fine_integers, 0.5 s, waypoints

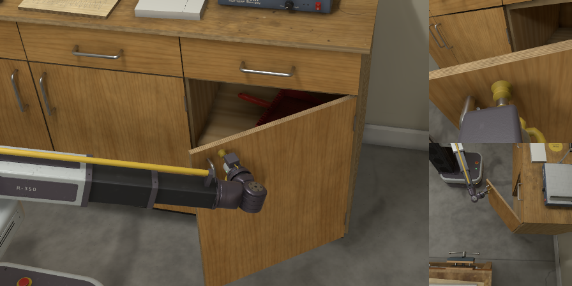R 458 -553 687, 78 62 0, 62 -78 0, 0. Camera -911 -976 2012, 71 23 -67, 25 -97 -6
45814,-55340,68720,-18352,-6381,-18301,0

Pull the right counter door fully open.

45018,-56083,68710,-18203,-6567,-18152,4000
